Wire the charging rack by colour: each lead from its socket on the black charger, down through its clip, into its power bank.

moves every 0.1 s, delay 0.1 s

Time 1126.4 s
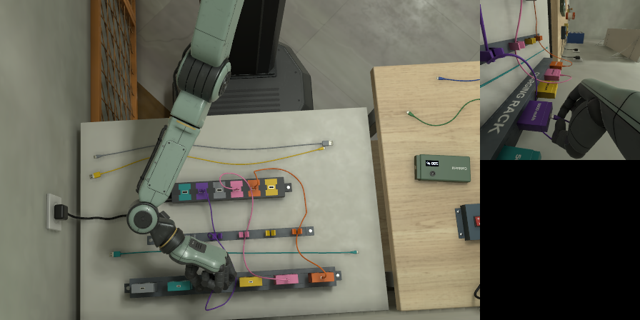C578 R486828236515555418598482507000t522546629i525565631m508554575r486552568e481772352

R500500501
R500500502
hold
R500501501
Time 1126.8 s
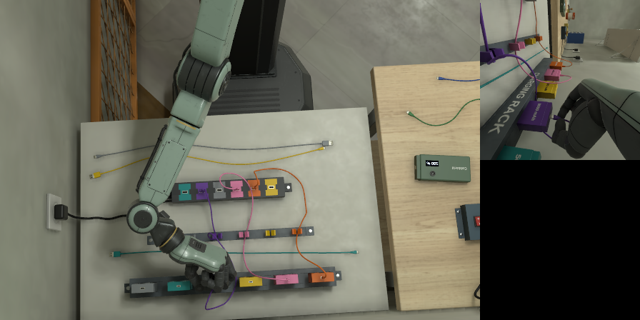C578 R486828236515555418598482507000t522546629i525565631m508554575r486552568e481772353

hold
hold
R500501501499500500500i501494497m500500501
R500501502497500500500t501508496i501492495
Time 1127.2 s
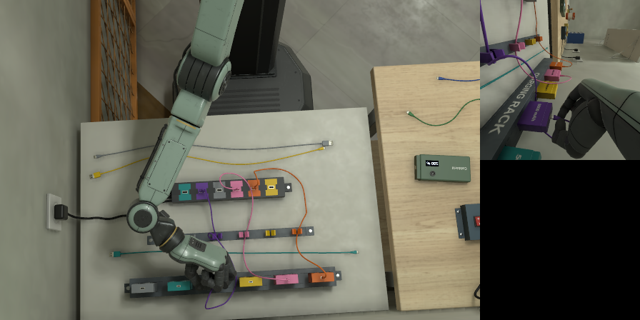C578 R486828237515554417598482507000t522546629i525565631m508554575r486552568e481772353

R500501502496500500500i502491495
R500502502495500500500t502509496
hold
R500502501
